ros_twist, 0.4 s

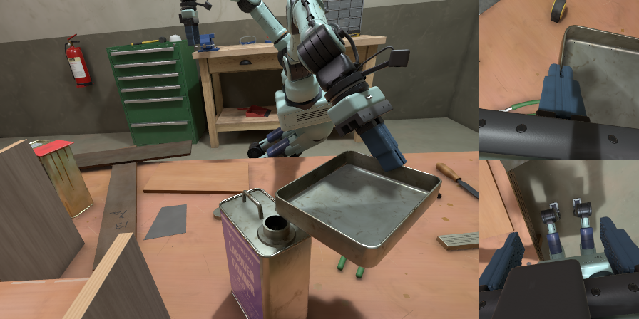R 363 3 486, 0 0 -100, 0 -100 0, 94. L -155 855 310, -46 49 -74, 72 69 1, 2. Camera 41 1247 520, 12 -89 -45, -99 -9 -8

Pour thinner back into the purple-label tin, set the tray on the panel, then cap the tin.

right_twist: {linear: {x: 0.000, y: 0.000, z: 0.000}, angular: {x: 0.00, y: 0.00, z: 0.00}}
right_gripper: {position: 0.094}
left_twist: {linear: {x: 0.003, y: 0.009, z: 0.019}, angular: {x: 0.01, y: 0.07, z: 0.03}}
left_gripper: {position: 0.000}
